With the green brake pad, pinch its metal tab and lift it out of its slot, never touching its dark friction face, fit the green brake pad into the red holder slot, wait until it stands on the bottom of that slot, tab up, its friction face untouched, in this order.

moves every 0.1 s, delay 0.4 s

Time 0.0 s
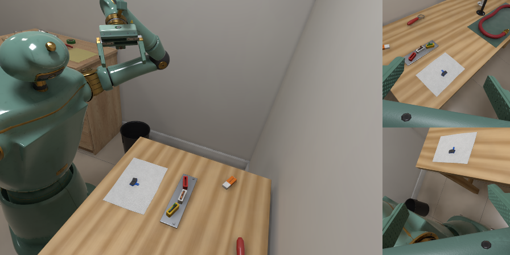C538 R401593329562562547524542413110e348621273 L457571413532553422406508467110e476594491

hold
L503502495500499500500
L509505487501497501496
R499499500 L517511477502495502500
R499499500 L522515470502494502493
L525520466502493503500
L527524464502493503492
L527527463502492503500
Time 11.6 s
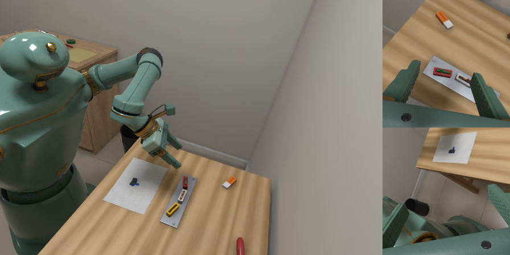C538 R401593329562562547524542413110e348621273 L506623371571571501500501400070e472579443

hold
hold
hold
hold
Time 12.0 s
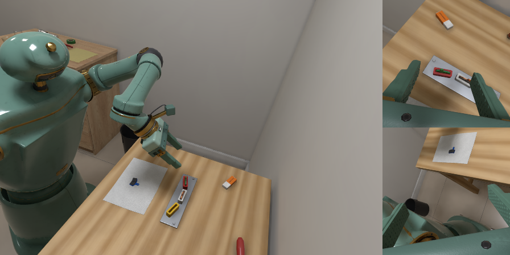C538 R401593329562562547524542413110e348621273 L506623371571571501500501400070e472579443

done
